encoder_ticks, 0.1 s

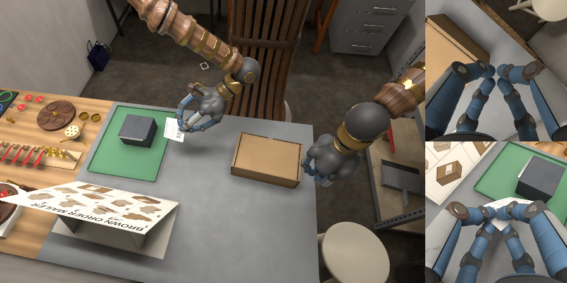R joints 22 98 -130 117 59 -100 -63, 627 -248 181, 40 -68 -62, -83 2 -56, 6, tips 0 -14 177, 15 -1 174, 2 11 179, -7 -1 178. L joints 33 104 -126 93 106 -55 -44, 726 207 164, 0 -1 -100, 8 100 -1, 12, tips 0 15 179, 15 0 178, 0 -16 179, -16 0 179. Torso joints 412. Base. Camera 1058 -45 862, -49 -12 -86, -18 98 -4
2293,3162,570,3379,2720,910,1332,6,0,-14,177,15,-1,174,2,11,179,-7,-1,178,2418,3236,620,3102,3251,1428,1543,12,0,15,179,15,0,178,0,-16,179,-16,0,179,412,0,0,2048

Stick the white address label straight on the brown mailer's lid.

2274,3171,552,3422,2660,927,1313,0,0,-10,175,13,1,174,0,-2,172,4,0,172,2418,3236,619,3101,3250,1428,1543,12,0,16,179,16,0,179,0,-15,179,-16,0,179,412,0,0,2048
